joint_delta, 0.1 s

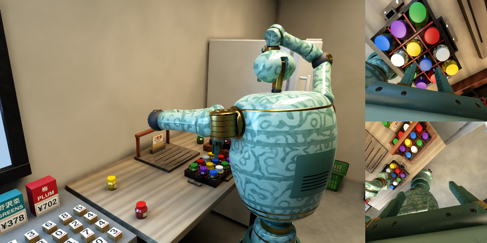R joints 148 40 -85 105 -100 145 -161, 332 -169 451, 0 0 -100, 0 -100 0, 110. L joints 90 37 -90 136 117 -113 29, 328 120 92, 1 1 -100, 96 -30 1, 46. Torso joints 282. Base. Camera -701 730 642, 88 -37 -31, -38 -92 1

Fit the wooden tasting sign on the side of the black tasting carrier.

R500499500500500500500500 L558522528486583477421540 B500500500
